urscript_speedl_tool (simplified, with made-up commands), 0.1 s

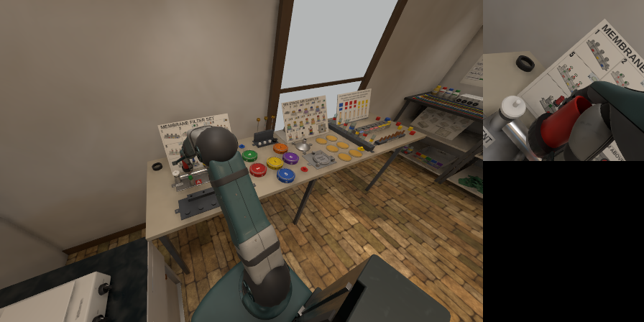R -304 605 677, -6 99 10, -53 -12 84, 65, tips 10 5 124, 24 85 125, 6 86 126. Base. Head -38 41. Camera 709, 0 65 76, 100 0 0

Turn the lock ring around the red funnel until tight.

speedl(in_tool([0.098, 0.083, 0.009, 0.14, 0.00, -0.21]), a=5)
rq_move(88)
set_thumb([0.022, 0.002, 0.005])
set_index([0.000, 0.000, 0.000])
set_middle([0.000, 0.000, 0.000])
set_base([0.000, 0.000, 0.00])
set_head([0.00, 0.00])
